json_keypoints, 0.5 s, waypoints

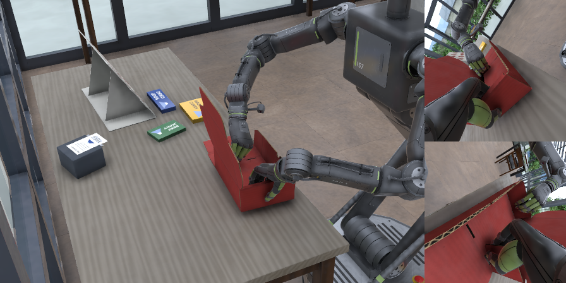R 522 -97 23, 47 1 -88, -9 99 -4, 0, tips 19 32 122, 21 45 124, 5 40 121, -12 47 122, -28 88 110. L 520 131 48, 27 -12 -96, 11 99 -9, 4, tips 15 -37 123, 20 -56 124, 2 -56 126, -12 -61 121, -28 -59 109. Base. Camera 1036 1166 975, -28 -80 -54, -93 37 -7
{"right": {"points": [464.8, -98.0, 128.1, 522.7, -106.9, 22.9, 520.8, -87.0, 22.1], "thumb": [19.1, 31.6, 121.6], "index": [21.0, 45.0, 123.7], "middle": [4.8, 40.0, 121.4], "ring": [-12.1, 47.2, 121.8], "little": [-27.8, 88.0, 109.6]}, "left": {"points": [487.8, 145.1, 162.4, 521.2, 142.4, 46.6, 518.7, 119.1, 48.8], "thumb": [14.9, -37.2, 122.7], "index": [20.1, -55.8, 123.6], "middle": [2.4, -55.7, 126.2], "ring": [-12.1, -61.2, 120.8], "little": [-27.8, -59.0, 109.1]}, "base": [0.0, 0.0, 0.000]}

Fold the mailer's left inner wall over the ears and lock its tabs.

{"right": {"points": [464.5, -97.2, 126.1, 522.2, -105.9, 20.8, 520.3, -86.0, 20.0], "thumb": [18.8, 54.6, 112.3], "index": [18.2, 28.4, 114.7], "middle": [5.4, 36.3, 118.9], "ring": [-12.1, 48.1, 121.8], "little": [-27.7, 88.7, 109.7]}, "left": {"points": [470.0, 153.9, 140.4, 521.2, 141.7, 32.1, 519.2, 121.7, 35.3], "thumb": [15.8, -51.9, 117.4], "index": [20.1, -50.2, 121.6], "middle": [4.4, -45.2, 121.3], "ring": [-12.0, -60.4, 120.3], "little": [-27.0, -57.2, 108.5]}, "base": [0.0, 0.1, 0.000]}
